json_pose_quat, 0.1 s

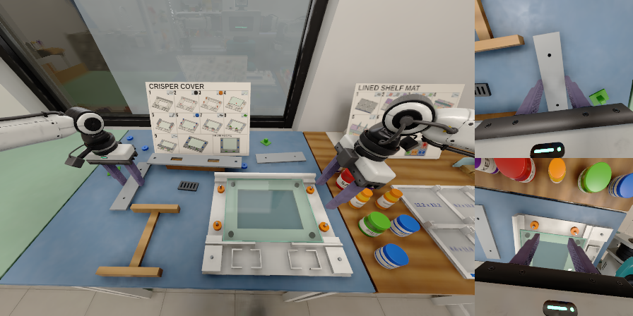R 413 -253 97, -1 17 -99, -100 -1 0, 70. L 495 399 19, 0 0 -100, -1 100 0, 53. Base. Camera 151 2 497, 71 2 -71, 2 -100 0
{"right": {"position": [0.413, -0.253, 0.097], "rotation": [0.059, -0.709, 0.700, 0.062], "gripper": 0.070}, "left": {"position": [0.495, 0.399, 0.019], "rotation": [0.001, -0.005, 1.000, 0.000], "gripper": 0.053}, "base": [0.000, 0.000, 0.000]}

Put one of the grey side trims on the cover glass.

{"left": {"position": [0.498, 0.407, 0.045], "rotation": [0.002, -0.005, 1.000, 0.001], "gripper": 0.043}}
